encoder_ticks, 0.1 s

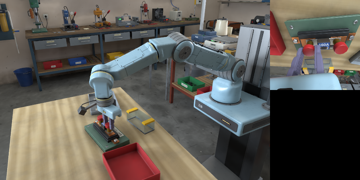R joints -8 61 -16 50 -8 83 134, 747 28 930, -1 1 -100, 30 -95 -1, 28. Torso joints 527. Base. Camera 945 729 1399, -38 -82 -42, -90 43 -2
1955,2747,1868,2622,1952,2993,3568,28,527,0,0,2048

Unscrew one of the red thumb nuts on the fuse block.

1975,2754,1922,2596,1897,3000,3327,0,527,0,0,2048
